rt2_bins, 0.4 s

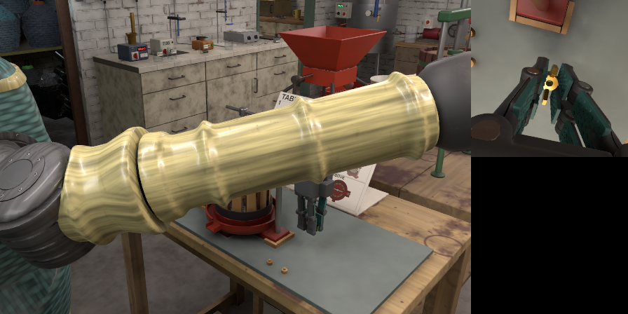R 669 -338 81, 0 0 -100, 96 -26 0, 15. Base. Camera -211 -692 652, 77 50 -39, 55 -84 0

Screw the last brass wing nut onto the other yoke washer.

0 148 147 200 128 128 88 255 128 128 128
